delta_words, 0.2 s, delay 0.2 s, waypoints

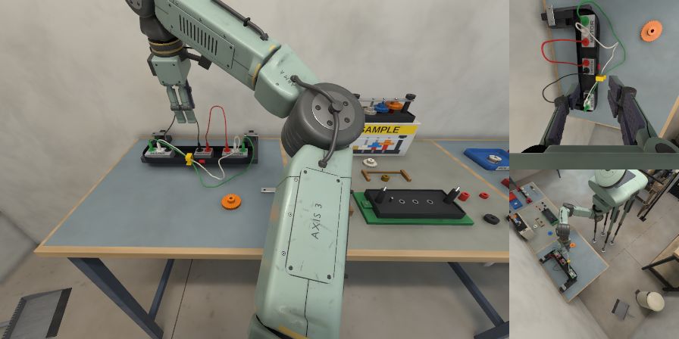R -174 208 524, 0 96 28, 0 28 -96, 48. Base. Head 0 38. Camera 442, 0 61 79, 100 0 0

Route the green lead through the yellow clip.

R left 10 down 5 near 10 tipaway 6 ccw 14 tipright 5 open 22 B500500500
